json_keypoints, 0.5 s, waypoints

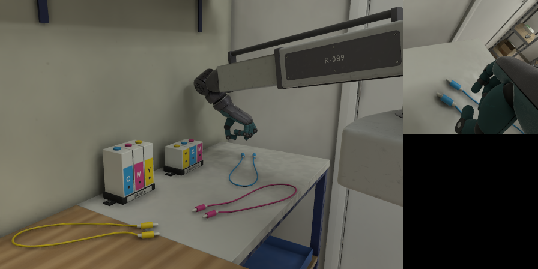R 677 -106 64, 5 -5 -100, -68 -74 0, 9, tips 17 28 104, 17 67 105, 6 37 87, -8 31 78, -18 32 71. Base. Camera -175 693 378, 78 -58 -24, -60 -80 0
{"arm": {"points": [670.8, -100.3, 183.2, 686.9, -95.4, 63.5, 667.2, -116.8, 63.5], "thumb": [17.3, 27.9, 104.1], "index": [17.5, 67.4, 105.4], "middle": [6.4, 36.6, 86.8], "ring": [-8.5, 31.2, 78.4], "little": [-18.5, 32.0, 70.7]}, "base": [0.0, 0.0, 0.000]}

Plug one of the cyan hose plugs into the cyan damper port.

{"arm": {"points": [675.5, -120.2, 117.5, 691.3, -115.2, -2.2, 671.7, -136.5, -2.2], "thumb": [17.3, 27.8, 104.1], "index": [16.9, 67.2, 104.8], "middle": [5.6, 36.2, 86.8], "ring": [-9.3, 31.1, 78.2], "little": [-18.1, 32.2, 71.2]}}
